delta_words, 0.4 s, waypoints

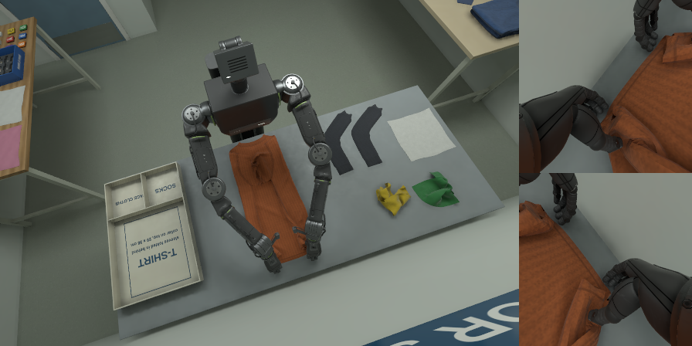R -11 1171 3, -6 99 10, 52 12 -84, 52, tips 13 7 105, 17 72 105, 3 71 105, -11 72 102, -23 74 92. L 150 1171 55, -1 99 12, -7 -12 99, 52, tips 12 -7 105, 18 -72 105, 3 -72 105, -11 -72 102, -23 -73 92. Base. Camera 1187, -6 93 35, 100 7 0

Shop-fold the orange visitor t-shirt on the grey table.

R left 2 down 4 away 2 tipaway 0 close 10t500505500i500495500m500495500r500495500l500495500 L down 3 away 3 tipaway 0 close 10t500495500i500506500m500505500r500505500l500504500 B500500500
